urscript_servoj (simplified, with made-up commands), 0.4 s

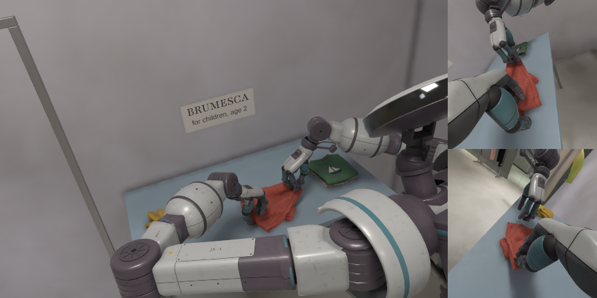R joints 83 39 -55 108 82 -74 -27, 658 -32 103, 0 -1 -100, 11 99 -1, 0, tips 21 47 154, 30 62 155, 6 61 154. L joints 111 65 -96 118 92 -45 -18, 617 184 85, 0 0 -100, -39 92 0, 46, tips 22 -25 153, 30 -91 155, 6 -92 154. Torso joints 421. Base. Camera -309 608 1030, 80 -29 -53, -42 -90 -13
right: servoj([1.4487, 0.6751, -0.9660, 1.8785, 1.4399, -1.2911, -0.4654])
right: rq_move(255)
right: set_thumb([0.021, 0.047, 0.154])
right: set_index([0.030, 0.062, 0.155])
right: set_middle([0.006, 0.061, 0.154])
left: servoj([1.9314, 1.1343, -1.6680, 2.0613, 1.6059, -0.7770, -0.3189])
left: rq_move(156)
left: set_thumb([0.022, -0.025, 0.153])
left: set_index([0.030, -0.091, 0.155])
left: set_middle([0.006, -0.092, 0.154])
set_torso([0.421])
set_base([0.000, 0.000, 0.0000])

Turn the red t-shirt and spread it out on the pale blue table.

right: servoj([1.4477, 0.6756, -0.9658, 1.8788, 1.4394, -1.2900, -0.4653])
right: set_thumb([0.025, 0.081, 0.139])
right: set_index([0.028, 0.038, 0.144])
right: set_middle([0.007, 0.052, 0.149])
left: servoj([1.8798, 1.0553, -1.6677, 2.0156, 1.6960, -0.7800, -0.5398])
left: set_thumb([0.022, -0.024, 0.153])
